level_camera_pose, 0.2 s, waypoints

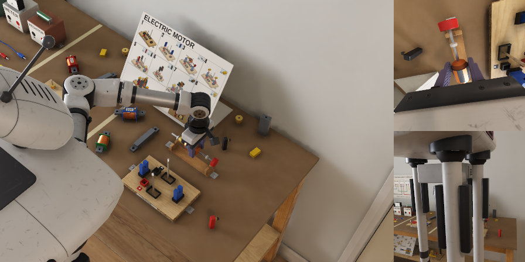R 71 1401 1066, 0 100 0, -63 0 -77, 39. Base. Camera 2277, 4 77 63, 100 -5 0
R518850516500600500437500423039 B500500500

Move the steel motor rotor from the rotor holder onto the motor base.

R518845516500600501437501423030
